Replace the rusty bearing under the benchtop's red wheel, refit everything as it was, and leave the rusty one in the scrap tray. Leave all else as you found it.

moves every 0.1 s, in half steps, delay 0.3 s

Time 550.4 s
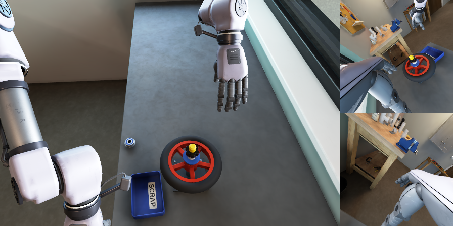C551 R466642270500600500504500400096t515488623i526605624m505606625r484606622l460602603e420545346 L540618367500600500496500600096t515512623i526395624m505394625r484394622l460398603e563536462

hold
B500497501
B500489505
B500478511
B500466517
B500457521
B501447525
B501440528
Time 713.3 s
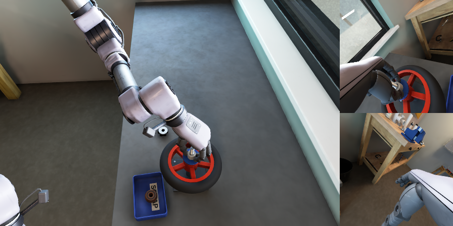C551 R423663268500600500533500406096t515488623i526605624m505606625r484606622l460602603e358566327 L519647332501600500410501543019t514473625i522439625m505439625r488459560l473462555e451599411

Lt500503500i500500499m500500499
L498500500t500504500i500498500m500497500
Lt500506500i501492500m500490500r500501502l500500501
Lt501506499i501486500m500487500r500501504l500501503
Lt501503499i501490500m500490500r500501504l500501503
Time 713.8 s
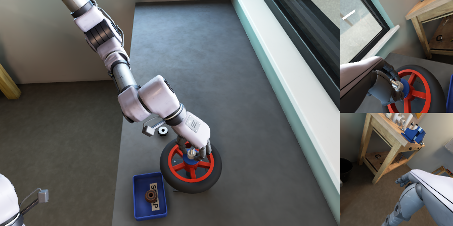C551 R423663268500600500533500406096t515488623i526605624m505606625r484606622l460602603e358566327 L518646333501600500410501543025t514477625i522437624m505438625r488459560l473462555e451599412

Lt501500500i500495501r500500503l500500503
Lr500500502l500500502
L500492502t500502500i500497500m500497500
L503482504t500504500i500496500m500496501
L509474519
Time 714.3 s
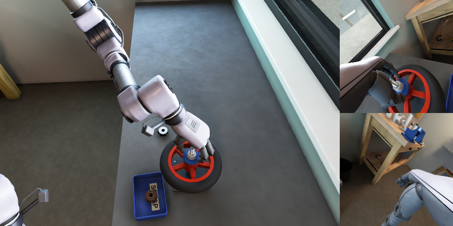C551 R423663268500600500533500406096t515488623i526605624m505606625r484606622l460602603e358566327 L518646333501600500410501543041t515482625i523425625m505425625r489460565l473462559e451599412

L519472541m500498500
L522478569i500499500
L515488589t500499500i500501500m500501500
L488506593t500501500i500499500m500499500
L456524589
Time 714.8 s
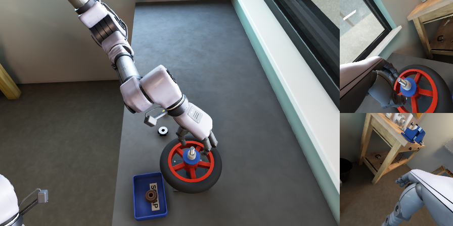C551 R423663268500600500533500406096t515488623i526605624m505606625r484606622l460602603e358566327 L521641338502600500410502543049t515485625i523421625m505421625r489460566l473462559e454597418

L431540583500500502500
L424546576
L425552570
L426560567500500502500
L435572558
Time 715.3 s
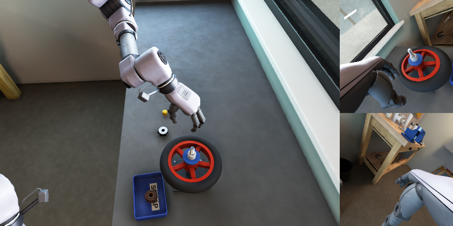C551 R423663268500600500533500406096t515488623i526605624m505606625r484606622l460602603e358566327 L510647363501600500410501543051t515486625i523420625m505420625r489460566l473462559e455590449

L449586547
L469582530500500502500
L484560513
L496536503
L500516500
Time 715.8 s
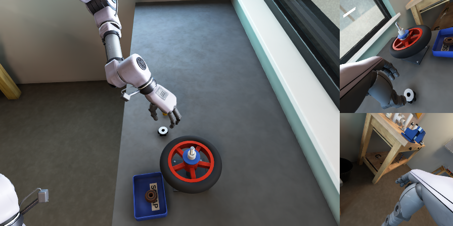C551 R423663268500600500533500406096t515488623i526605624m505606625r484606622l460602603e358566327 L496666376500600500410500543051t515486625i523420625m505420625r489460566l473462559e439593458

hold
hold
hold
L500504500
L502514500
L502526498t500498500i500502500m500502500
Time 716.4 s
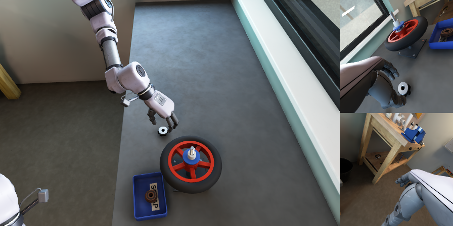C551 R423663268500600500533500406096t515488623i526605624m505606625r484606622l460602603e358566327 L495670377500600500410500543051t515486625i523420625m505420625r489460566l473462559e437595456

L502532498t500494500i500505500m500505500
L502532498t500491500i499508500m500508500
L502520500t500489500i499510500m500510500
Lt500489500i499511500m500511500
L500500500t500489500i499511500m500511500
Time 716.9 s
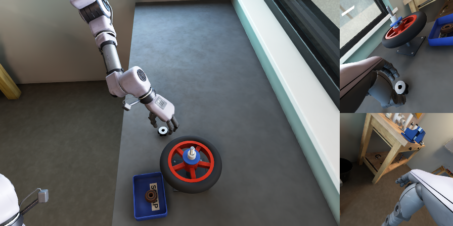C551 R423663268500600500533500406096t515488623i526605624m505606625r484606622l460602603e358566327 L495676376500600500410500543044t515483625i523424625m505423625r489460566l473462559e436597454

Lt501498499i500501499m500500499
Lt501495498i500500499m500500498r500500498l500500498
Lr500500497
Lt501491498i500505499m500504499l500500497
L500498500t500492499r500500497
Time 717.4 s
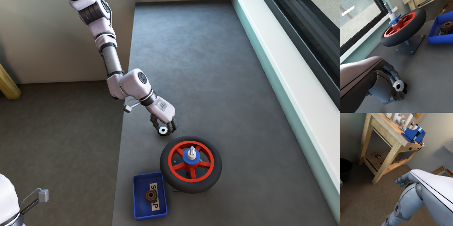C551 R423663268500600500533500406096t515488623i526605624m505606625r484606622l460602603e358566327 L496677376500600500410500543031t515477625i522431625m505431625r489460565l473462559e435598452

L500486500
L502468500r500499498l500499498
L504438497
L507414491
L512404476
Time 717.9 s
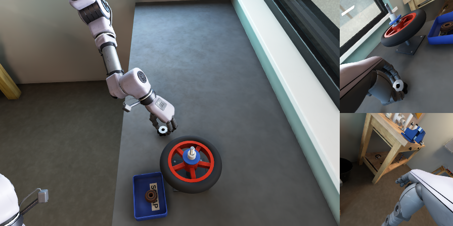C551 R423663268500600500533500406096t515488623i526605624m505606625r484606622l460602603e358566327 L495675376500600500410500543029t514475625i522431625m505432625r489460561l473462556e435597453

L521410460
L531418442
L537428431500502500500
L539438422
L541442418
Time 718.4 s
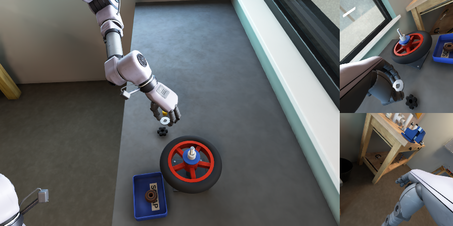C551 R423663268500600500533500406096t515488623i526605624m505606625r484606622l460602603e358566327 L499654370500600500410500543029t514475625i522432625m505432625r488459561l473461555e445592457

L543446418
L541448420
L543448420
L541452420
L537472431
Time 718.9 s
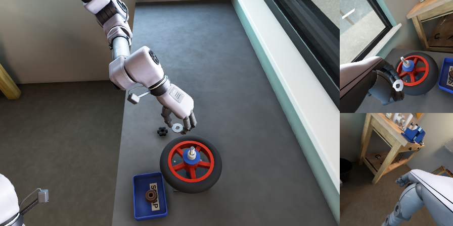C551 R423663268500600500533500406096t515488623i526605624m505606625r484606622l460602603e358566327 L510637348500600500410500544029t514475625i522432625m505432625r488459561l473461555e455595434

L525498447
L513520471
L506528489
L502522500
hold
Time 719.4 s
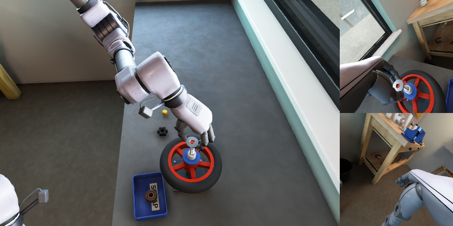C551 R423663268500600500533500406096t515488623i526605624m505606625r484606622l460602603e358566327 L518632333500600500410500544029t514475625i522432625m505432625r488459561l473461555e456596416

hold
L500500500
Lt502493499r500500499
hold
hold
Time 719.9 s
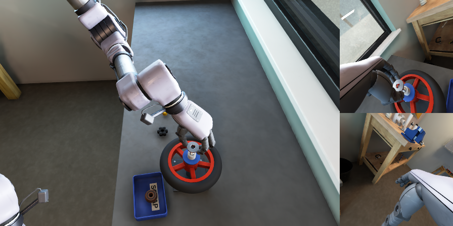C551 R423663268500600500533500406096t515488623i526605624m505606625r484606622l460602603e358566327 L518635333500600500410500544029t514475625i522432625m505432625r488459561l473461555e455597414

Lt501494499m500503500
L500500500498500498500t500494499
L500506500r500500501
L498512502
L500516500
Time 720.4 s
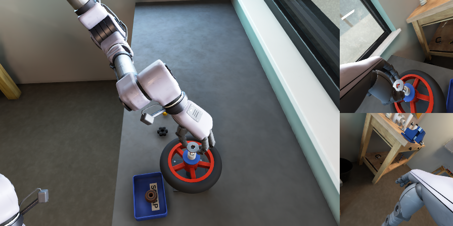C551 R423663268500600500533500406096t515488623i526605624m505606625r484606622l460602603e358566327 L518635333500600500410500544029t516476625i522431625m505432626r488459560l473461555e455597414

L500518500
L500524500
L500530500t500495499i500503500m500502499
L500528500t500498500i500501500m500501500
L500518498t500501500i500499500m500499500
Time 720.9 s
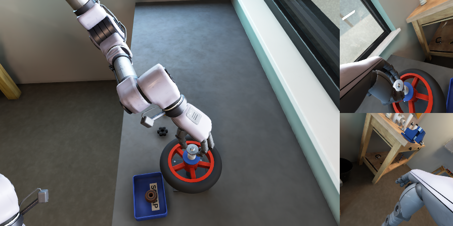C551 R423663268500600500533500406096t515488623i526605624m505606625r484606622l460602603e358566327 L518639333501600499410501544029t515476625i522432625m505432626r488459561l473461555e453598414

L500508500
Lt500501500i500499500m500499500
Lt500501500i500499500m500499500
Lt500503500i500497500m500497500
Lt500506500i501494500m500493500r500500502l500500501
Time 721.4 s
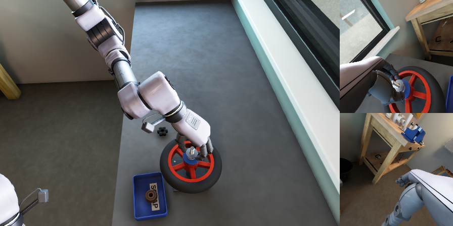C551 R423663268500600500533500406096t515488623i526605624m505606625r484606622l460602603e358566327 L518644333501600499410501544032t515477625i523430626m505431626r488459561l473461555e452599413

Lt500508500i501491500m500491500r500501503l500501503
Lt500507499m500492499r500501504l500501504
Lt500504499m500496499r500501503
Lr500500502l500500502
L500496500
L500486502i500499500r500500501
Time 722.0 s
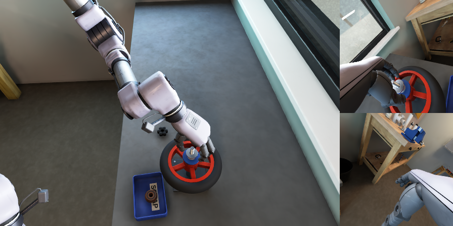C551 R423663268500600500533500406096t515488623i526605624m505606625r484606622l460602603e358566327 L518644333501600499410501544050t515486625i523421626m505421625r489460564l473462558e452599413

L506478509
L514476524
L520478545
L522480569
L512490583
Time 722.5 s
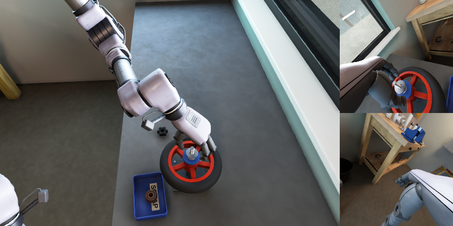C551 R423663268500600500533500406096t515488623i526605624m505606625r484606622l460602603e358566327 L519641333501600499410501544051t515487624i523420626m505420625r489460566l473462559e453598415

L486510586
L459530580
L442544573500500502500
L436548566
L434550562
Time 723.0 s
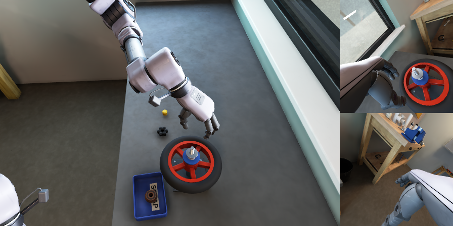C551 R424663269500600500533500406096t515488623i526605624m505606625r484606622l460602603e358566327 L521638350501600499410502544051t515487624i524420626m505420625r489460566l473462559e461591435

L433554560502500502500
L439562557
L445572548
L458582538
L472578525
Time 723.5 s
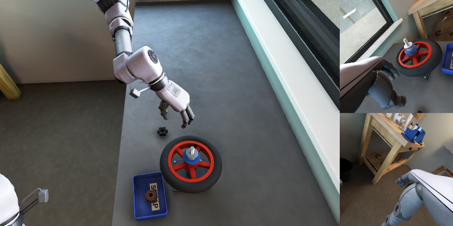C551 R423663269500600500533500406096t515488623i526605624m505606625r484606622l460602603e358566327 L504652369500600500410500544051t515487624i524420626m505420625r489460566l473462559e449590456

L488560512
L496536503
L500518500
hold
hold
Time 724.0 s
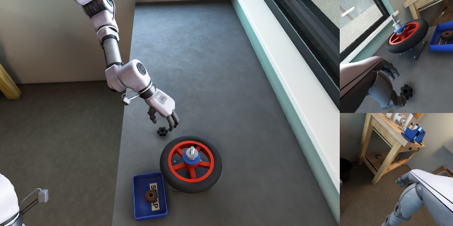C551 R423663268500600500533500406096t515488623i526605624m505606625r484606622l460602603e358566327 L496669376500600500410500544051t515487624i524420626m505420625r489460566l473462559e438595457

hold
hold
L498516500500498500500
L498532500t500498500i500502500m500501500
L496540501500498500500t500495500i499505500m500505500
L496536501500498500500t500491500i499509500m500508500
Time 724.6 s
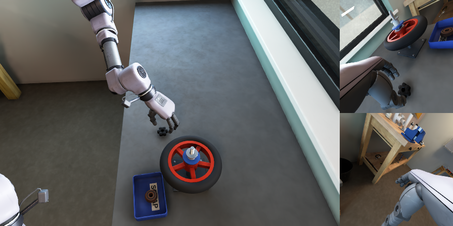C551 R423663268500600500533500406096t515488623i526605624m505606625r484606622l460602603e358566327 L496671376500600500410500544051t515487624i524420626m505420625r489460566l473462559e437596455

L498522502t500489500i499510500m500510500
Lt500489500i499511499m500511500
Lt500490500i499511500m500511500
Lt501496499i500503499m500501499
Lt502484496i500507498m500504497r500500497l500500498
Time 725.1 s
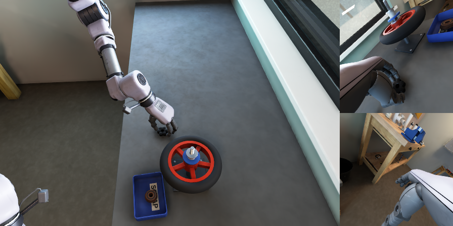C551 R423663268500600500533500406096t515488623i526605624m505606625r484606622l460602603e358566327 L495679376500600500409500542033t515477624i523429626m505429625r489460566l473462559e434598451

Lt503473491i499511496m500509495
L500498500t503472491i499513496m500511496r500500497l500500497
L500486500t503472490i499517495m500514495r500500497
L500468500t503473491l500500498
L502442498r500500497l500500498
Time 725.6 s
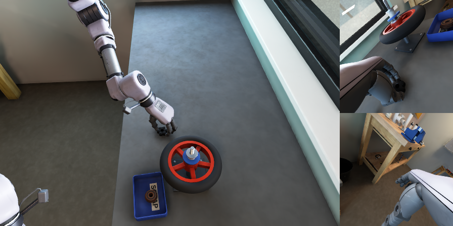C551 R423663268500600500533500406096t515488623i526605624m505606625r484606622l460602603e358566327 L495679377500600500409500542030t515476624i522431626m505431625r489460564l473462558e434598451

L505418493t502476493i499515496m500512496r500500497l500500498
L509406484t502479494i499513497m500510497l500499498
L515402471t502476493i499515496m500512496r500499497l500499498
L523412455t502473491i499516495m500513495l500499498
L531422442t503472491i499517495m500514495l500499498
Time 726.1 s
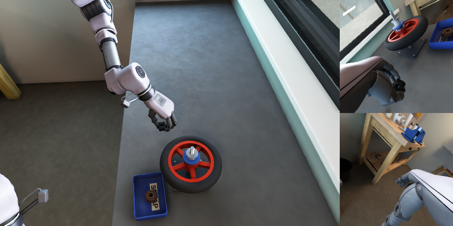C551 R423663268500600500533500406096t515488623i526605624m505606625r484606622l460602603e358566327 L495666376500600500409500542029t515476624i522431626m505431625r489460559l473462554e440593458

L537432431r500499499
L542442424r500498499l500499499
L541450422
L543450420
L543450418
